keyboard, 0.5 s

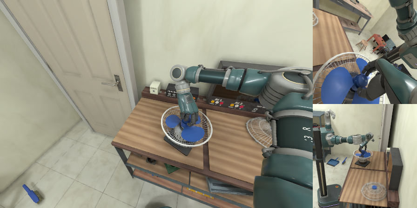R 152 401 336, -1 100 0, 34 1 -94, 42, tips 15 18 125, 24 75 125, 7 75 126, -10 40 66, -21 39 59. Base. Camera 593, 0 67 74, 100 0 0

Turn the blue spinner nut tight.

> d1 f1 q8 x14 thumb 0 0 -1 index 0 -7 0 middle 0 -8 0
